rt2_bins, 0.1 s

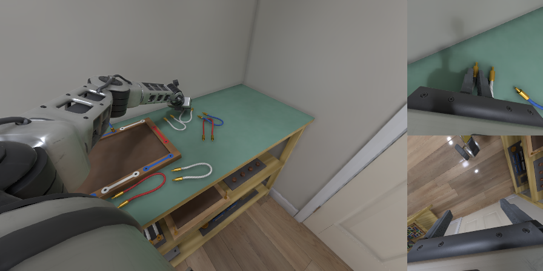R 300 -290 1054, 0 0 -100, 56 83 0, 110. L 638 557 861, 60 30 -74, 45 -89 0, 11. Base. Head 35 41. Camera 109 49 1300, 61 44 -66, 58 -81 0

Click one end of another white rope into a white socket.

0 128 128 128 128 128 128 0 128 127 136 128 130 128 255 128 128 128 128 128
